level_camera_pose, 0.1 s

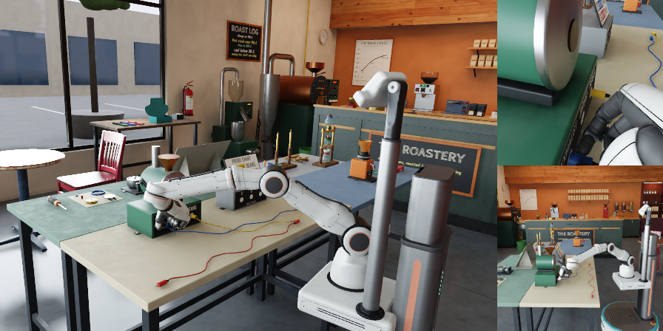R -321 646 1526, -37 86 36, 69 0 72, 1, tips 21 52 154, 25 85 158, 9 65 88, -14 61 80, -32 60 72. Base. Camera 691, 1 24 97, 100 -4 0
R420662631463586536569500572001t500500500i500500500m500500500r500500500l500500500 B500500500

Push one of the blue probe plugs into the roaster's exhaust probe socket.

R420661631463586536569500572009t501493500i500505499m500499503r500499502l500499502
